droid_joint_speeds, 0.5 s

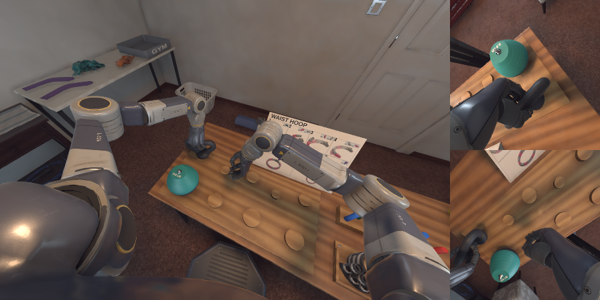R joints 15 64 -78 93 -109 80 -20, 431 108 236, -1 87 -50, 4 -50 -87, 13, tips 23 78 101, 21 105 124, 4 106 125, -13 106 122, -28 104 102. L joints 37 86 -107 62 -83 79 17, 573 279 158, 50 -7 -86, 86 -12 50, 14, tips 19 -36 123, 22 -67 125, 3 -64 126, -13 -64 122, -28 -60 109. Torso joints 621. Base. Camera 111 22 736, 60 16 -79, 26 -97 0

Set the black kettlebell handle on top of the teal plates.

[0.00, 0.00, 0.00, 0.00, 0.00, 0.00, 0.00, 0.87, 0.000, 0.000, 0.000, 0.000, 0.000, 0.000, 0.000, 0.000, 0.000, 0.000, 0.000, 0.000, 0.000, 0.000, 0.000, 0.18, 0.25, 0.12, 0.32, 0.19, 0.21, 0.60, 1.00, 0.000, 0.000, 0.000, 0.000, 0.000, 0.000, 0.000, 0.000, 0.000, 0.000, 0.000, 0.000, 0.000, 0.000, 0.000, 0.001, 0.000, 0.000, 0.000]
